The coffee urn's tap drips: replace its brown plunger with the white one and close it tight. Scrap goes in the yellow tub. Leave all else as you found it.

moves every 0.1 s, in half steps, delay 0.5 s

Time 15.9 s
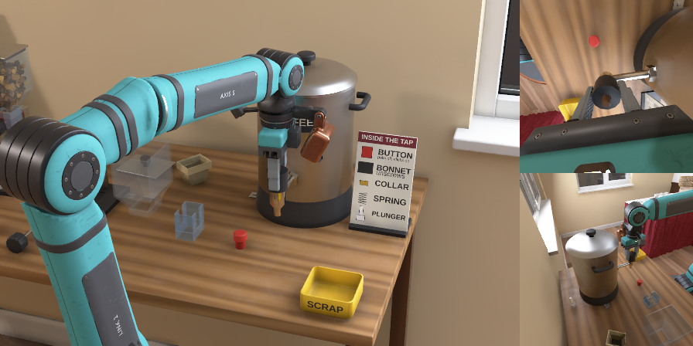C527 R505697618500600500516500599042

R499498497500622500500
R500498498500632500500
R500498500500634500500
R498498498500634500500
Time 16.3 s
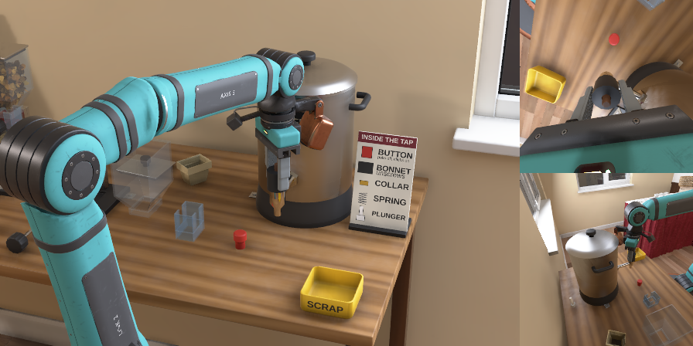C527 R505697618500600500460500592044

R497498499500634500500
R499498498500626500500
R500498497500588500500
R499498497500536500460
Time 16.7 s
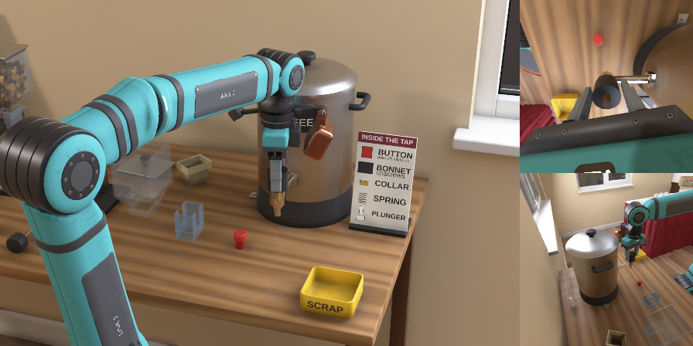C527 R506697618500600500522500598051

R499498497500466500460
R498498499500410500460
R498498499500378500490
R498498499500368500490
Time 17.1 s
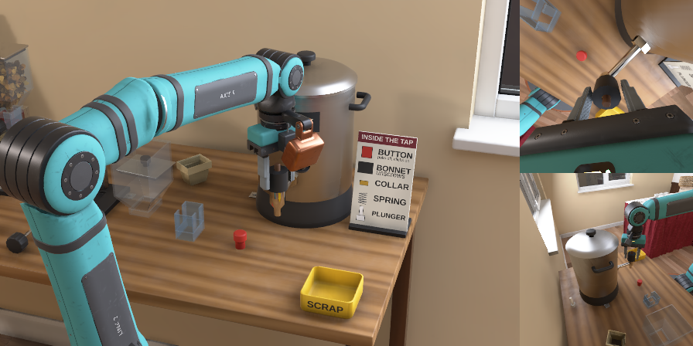C527 R505697618500600500587500550051

R499498499500366500490
R499498498500364500500
R499498498500366500500
R500498498500374500500
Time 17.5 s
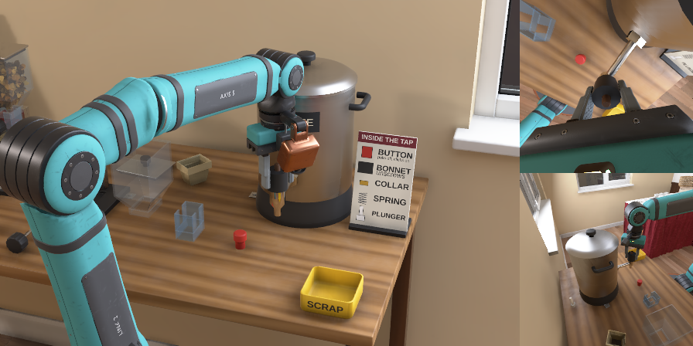C527 R506697618500600500584500554042

R498498498500412500500
hold
hold
R499498497500498500500
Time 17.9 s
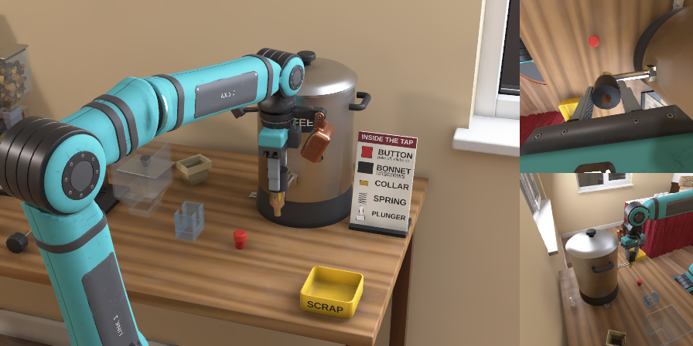C527 R506697618500600500517500599042

hold
hold
R499498497500546500510
R499498497500592500509
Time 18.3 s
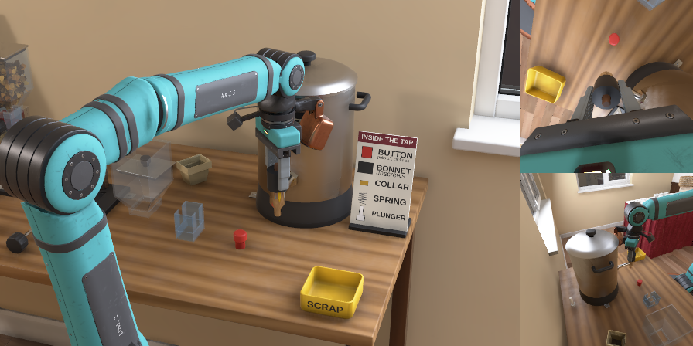C527 R506697618500600500459500591042

R499498497500626500500
R498498498500634500500
R498498498500634500500
R500498498500634500500
R500498500498634501500
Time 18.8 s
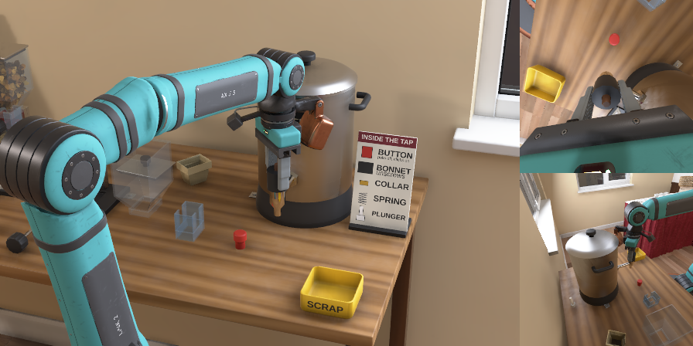C527 R506697618500600500464500593045

R500498500498628501500
R498498499500588500500
R499498497500536500460
R499498497500466500460
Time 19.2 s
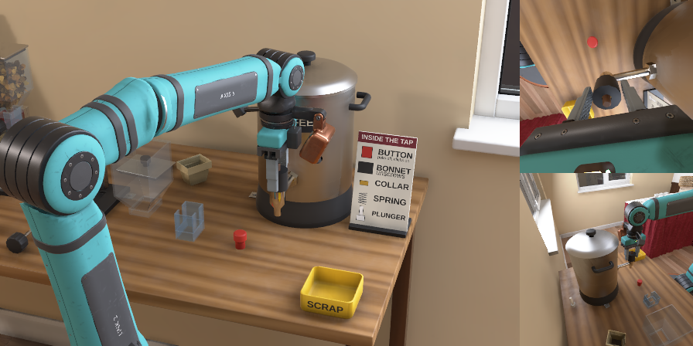C527 R505697618500600501542500591051

R501498498500410500460
R498498499500376500490
R498498499500366500490
R499498499500366500490
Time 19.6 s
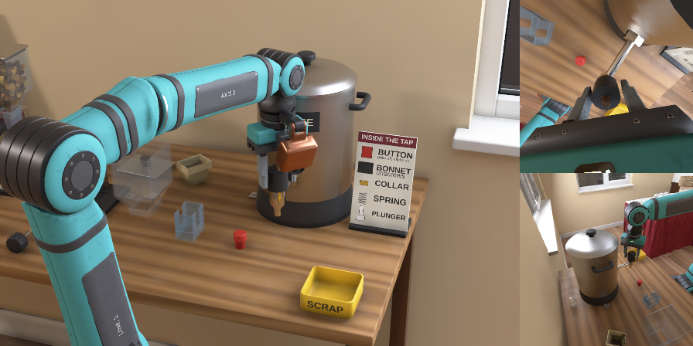C527 R506697618500600500593500537051

R499498498500366500500
R499500498500366500500
R500500498500374500500
R498500498500412500500
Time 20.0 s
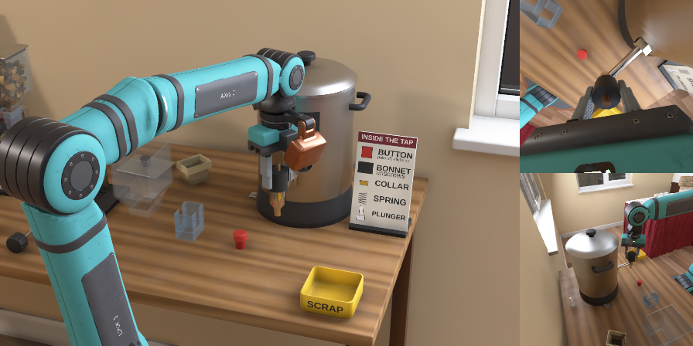C527 R506697618500600500571500570042

R499500498500464500510
R499500497500534500509
R499500497500590500500
R499498497501622498500
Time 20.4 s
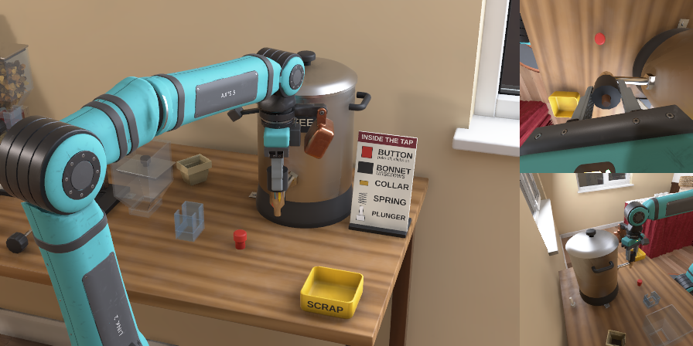C527 R506697618500600500496500600042

R498498498500632498500
R498496498500634500500
R500498500500634500500
R500498500500634500500
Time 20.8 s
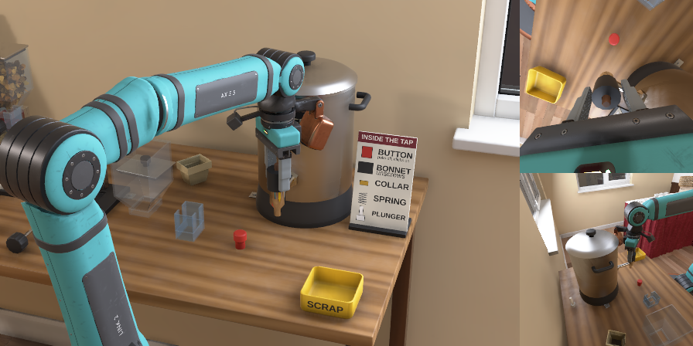C527 R505698618500600500465500594051

R499498498500626500500
R500498497500588500500
R499498497500536500460
R501498498500466500460
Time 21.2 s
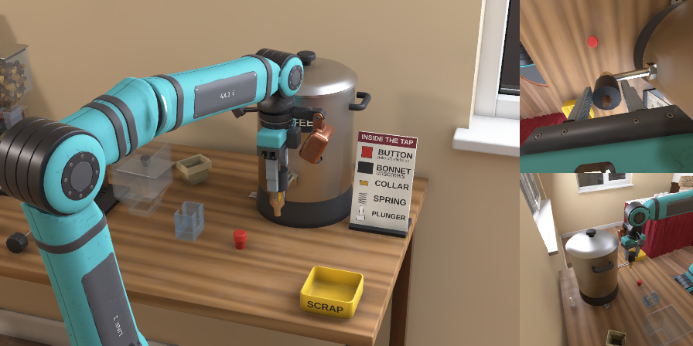C527 R505698618500600500542500591051

R498498499500412500460
R498498499500378500490
R498498499500366500490
R499498499500364500490
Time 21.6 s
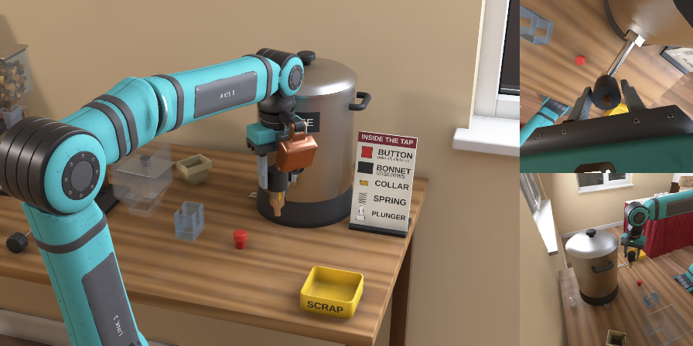C527 R505697618500600500593500538051

R499498498500366500500
R499498498500366500500
R500498498500374500500
R498498498500412500500
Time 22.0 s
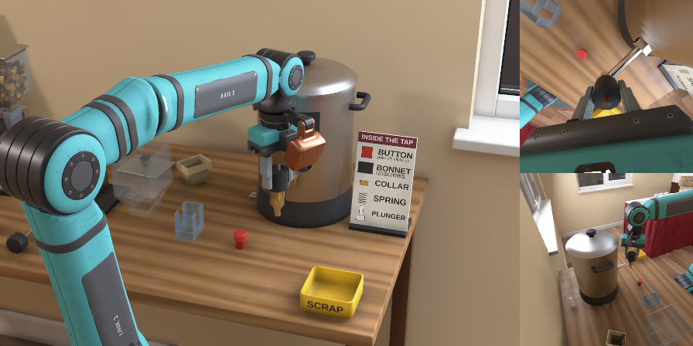C527 R506698618500600500572500570042

R499498498500464500510
R499498497500534500509
R499498497500588500500
R499498497500622500500
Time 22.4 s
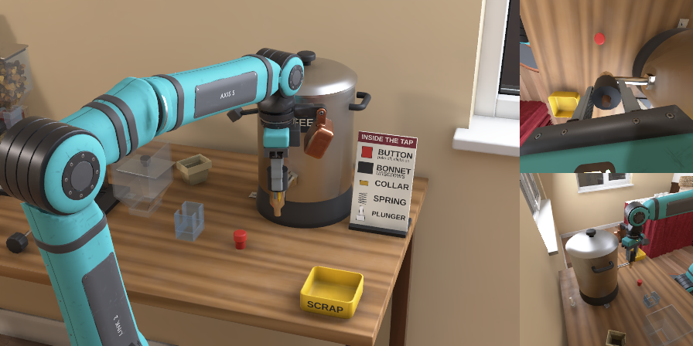C527 R506697618500600500496500600042

R500498498500632500500
R500498498500634500500
R500498498500636500500
R497498499500636500500
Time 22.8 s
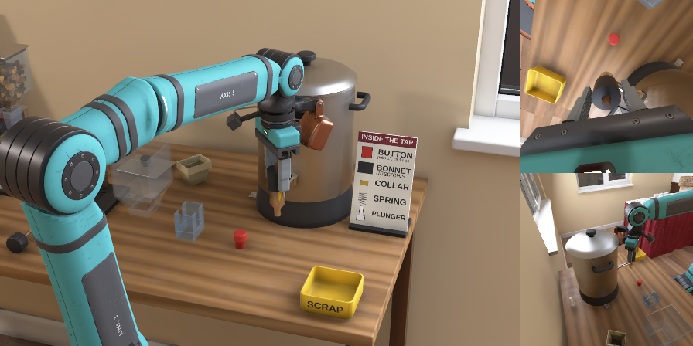C527 R505697618500600500465500594051

R499498498500628500500
R498498499500588500500
R501498498500536500460
R498498499500464500460
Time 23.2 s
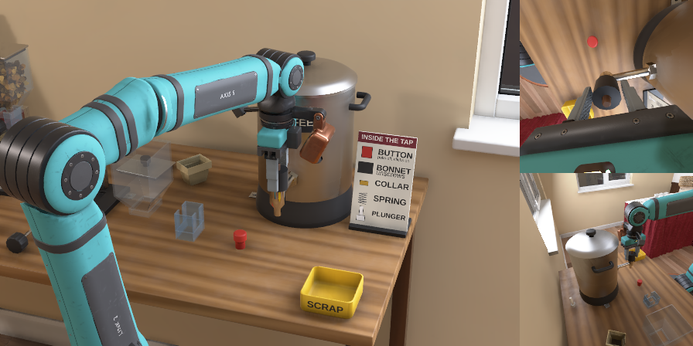C527 R506697618500600500541500591051

R499498497500410500460
R498498499500376500490
R498498499500366500490
R499498499500366500490
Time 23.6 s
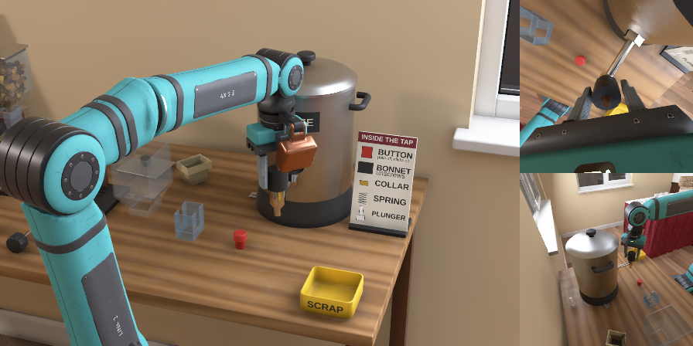C527 R505697618500600500593500537051

R499498498500366500500
R499498498500366500500
R500498498500372500500
R498498498500412500500
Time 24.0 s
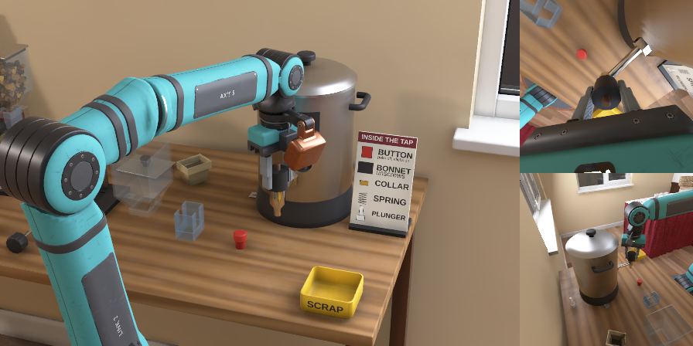C527 R506697618500600500571500570042

R499498498500456500500
hold
hold
hold
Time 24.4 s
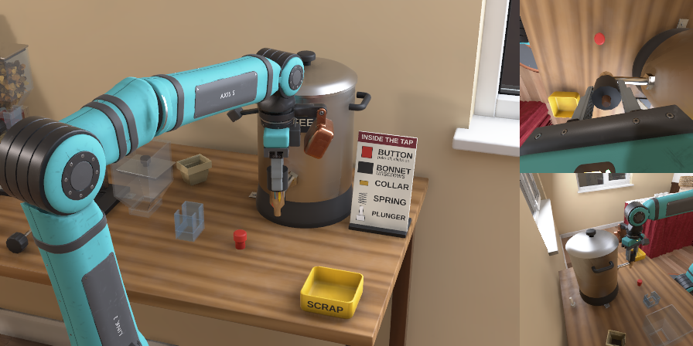C527 R506697618500600500496500600042

R499498497500546500510
R499498497500594500509
R499498497500628500500
R500498498500634500500
